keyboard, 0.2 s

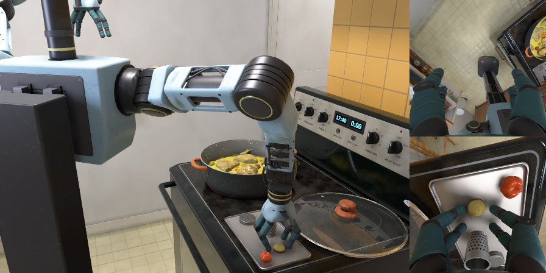R 183 601 813, 0 100 4, -99 0 -17, 41, tips 19 -29 131, 19 28 131, -19 29 131, -19 -29 131. L -412 75 1312, 0 100 0, 94 0 -34, 112, tips 19 66 131, 19 -66 131, -19 -66 131, -19 66 131. Base. Camera 1535, -1 34 94, 100 2 0

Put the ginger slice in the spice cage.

R> x23 thumb 0 6 0 index 0 -6 0 middle 0 -6 0 ring 0 6 0 L> a1
